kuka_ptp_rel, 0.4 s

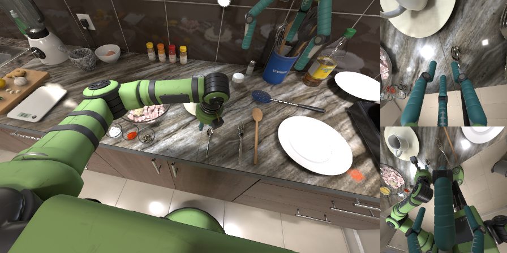R joints 142 21 -113 83 -43 97 -125, 430 -87 1278, 0 0 -100, 0 -100 0, 102. L joints 73 18 -80 102 61 -100 -91, 477 33 955, 24 9 -97, 17 -98 -5, 36. Torso joints 770. Camera 121 15 1428, 57 12 -81, 20 -98 0

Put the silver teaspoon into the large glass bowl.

R: GRIP(102.0)
L: PTP_REL {A1 -3.50, A2 -1.67, A3 0.70, A4 -3.66, A5 5.96, A6 2.26, A7 -6.75}
